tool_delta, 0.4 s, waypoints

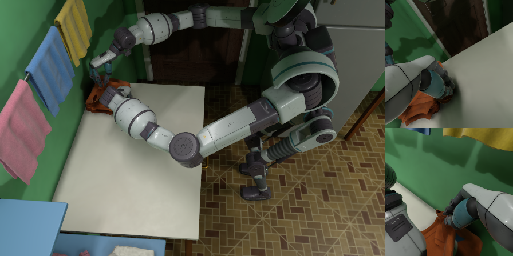R -440 1025 1020, -13 93 -35, -94 -23 -27, 0, tips 21 45 154, 33 61 155, 6 63 153. L -322 1150 983, 1 99 10, 3 10 -99, 0, tips 20 -50 154, 32 -63 155, 5 -64 156. Base. Camera 1963, 1 81 59, 100 -1 0

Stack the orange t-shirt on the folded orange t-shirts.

R500500500t504529489i496482492m500493497 L501501481509503498500t505471488i497516493m501511494 B500500500
